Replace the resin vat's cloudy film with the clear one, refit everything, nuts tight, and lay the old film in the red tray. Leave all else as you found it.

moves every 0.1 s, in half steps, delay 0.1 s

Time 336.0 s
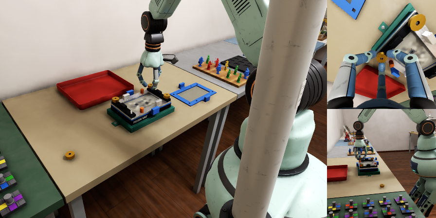C534 R498611456501600499433500425029t500478647i520511646m481512646e530485404

R500500500500610500500
R500500500500608500500
R500500500500606500500
R500500500500608500500
R500500500500610500500
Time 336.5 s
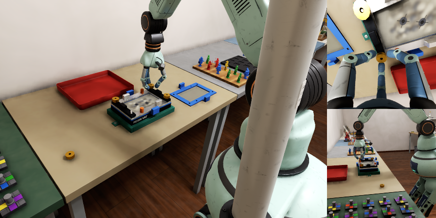C534 R498611456501600500402501519030t500477647i520511647m480511646e530485404

R500500500500608500500
R500500500500610500500
R500500500500610500500
R500500500500608500500
R500500500501608501500
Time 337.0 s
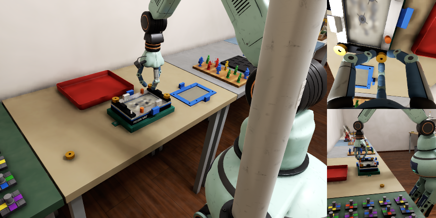C534 R498611456501600499467501594030t500477647i520511647m480511646e530486404

R500500500501600501500
R500500500500564500500
R500500500500522500500
hold
hold
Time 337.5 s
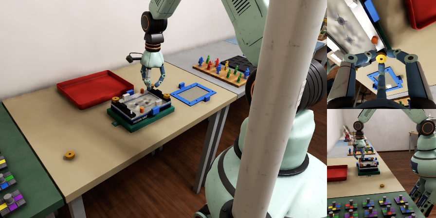C534 R498611456501600500525500597030t500477647i520511647m480511646e530485404

R500502500500498500500t500505500i496498500m504498500
R501502499500496500500
Rt500505500i496498500m504498500
R500500500500498500500t500501500i496497500m504498500
R500500500500496500500i499499500m500499500
R500500500500488500500t500505498i494497497m505497497
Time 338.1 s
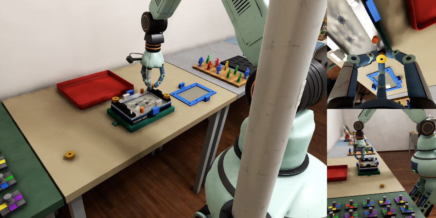C534 R498611456501600500523500597023t500481647i517510647m484510647e530485404

R500502500500452500500t500510496i489494494m510494494
R500500500500414500500t500512494i486492492m514493492
R500500500500398500500t500511495m513493493
R501500501499394499500i488492493
R501498501499394499500
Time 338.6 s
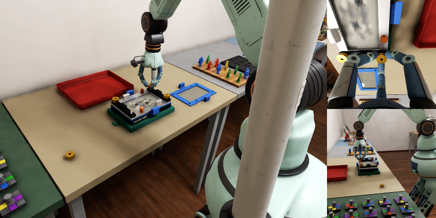C534 R498611456500600500468501595020t500483646i515509646m484509646e530486404

R500498500500394500500
R500498500500394500500
R500498500500392500500
R500500500500392500500
R500498500500394500500
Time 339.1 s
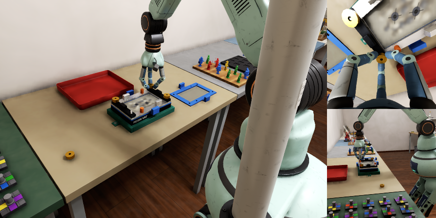C534 R498611456501600499403501523020t500483646i515509646m484509646e530486404

R500498500500394500500
R500500500500392500500
R500500500500392500500
R500500500500400500500
R500494500500438500500
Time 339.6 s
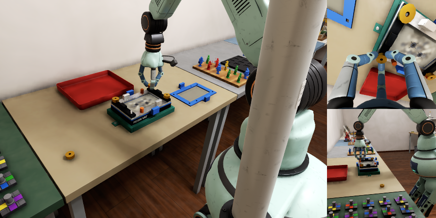C534 R498611456501600499430500429020t500483646i516509646m484509646e531485404

R500490500500480500500
Rt500509496i490494495m511494495
Rt500507497i492495496m509496496
hold
hold
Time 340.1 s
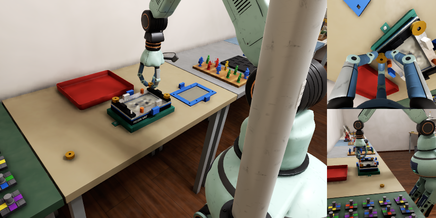C534 R498610456501600499452500412020t500483646i516509646m484509646e531485404

Rm509495496
hold
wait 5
R504488510500520500500
R509478522500544500500
R515482535501574499500
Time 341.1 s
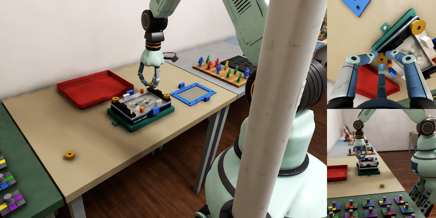C534 R499608457501600499442500418020t500483646i516509646m484509646e532484404

R519492545501600499500t500508497i490495496m511493495
R520496552500612500500t500509496i489494495m512492494
R520500552500612500500t500510495i487493494m513492493
R518510551501614499500
R518520548501614499500
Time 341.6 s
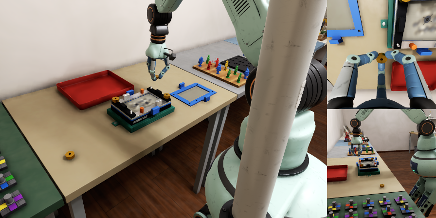C534 R503606469501600499401501489020t500483646i516509646m484509646e533488409

R516530539503612500500
R512540529503612500500
R507550520503616500500
R505554512503612500500
R502550506503588500500
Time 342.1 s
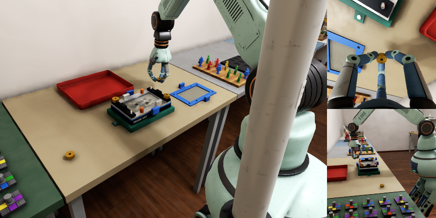C534 R507616478502600499445502584020t500483646i516509646m484509646e533497417

R501548501503566500500
R500538500501536499500
R500526500
R500514500501502501500t500508497i490494495m512493494
Rt500507497i492496496m510495495
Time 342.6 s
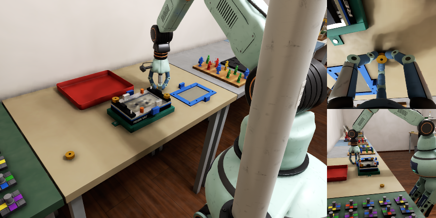C534 R507627479503600500493500600020t500483646i516509646m484509646e531504421

Rt500508497i491495496m511494495
Rt500509496i489494495m512493494
Rt500507497i491495496m510494495
Rt500502499i497498499m503498499
R499502499t500499500i501501500m499501500
R499500499t500497500i503502500m497502500
R501500499t500495500i504503500m496503500
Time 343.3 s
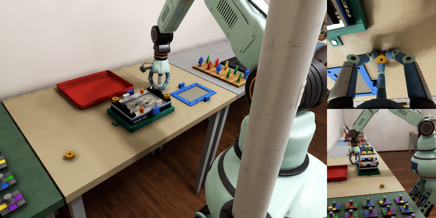C534 R507627479502600500494500600023t500481646i517510646m483510646e531503421

Rt500492500i507504500m493504500
Rt500492500m495503500
hold
Rt500499500
hold
hold
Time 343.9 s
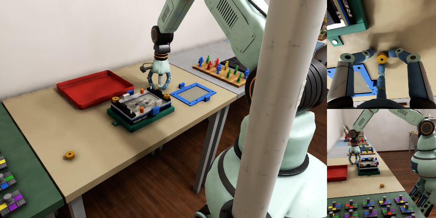C534 R508627479502600500493500600039t500472646i524514646m477514646e531503421

R500486500i499499500m501499500
R500470500499502499500t500504499i494497498m506497498
R499458499500512500500t500508498i489494496m511494496
R496450496500526500500t500502501i499499501m501499501
R484436482500546500500t500501500i499499500m501499500
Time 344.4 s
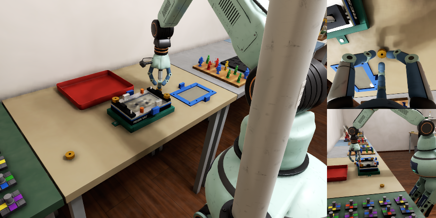C534 R507620479502600500500500600025t500478645i517510644m483510644e532500419

R471430464501564501500t500497501i504502502m496502502
R457448442501570501500t500499500
R445472426499574501500t500499501
R438490418499576501500
R438498418501574501500
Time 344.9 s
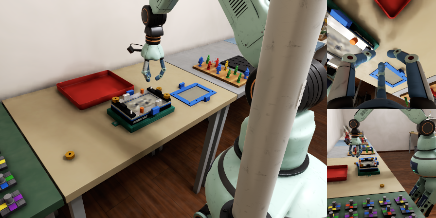C534 R496607464502600500559499581031t500476646i520512646m480511646e531489408

R438500418500574503500
R437500417499574501500
R434500417499574501500
R437500420500574503500
R441500421499572501500
